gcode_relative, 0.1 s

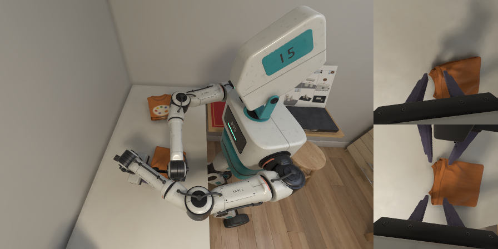R 423 67 841, 6 -24 -97, -40 -90 20, 47. L 545 16 841, -14 -15 -98, -38 -90 20, 51. Base. Camera 434 403 1675, -13 -63 -77, -98 19 1

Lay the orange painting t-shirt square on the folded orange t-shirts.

T1 G91 G1 X-0.1 Y-0.3 Z-7.3
T2 G91 G1 X0.0 Y-0.2 Z-6.8 A-0.1 B-0.1 C0.1 S50.9
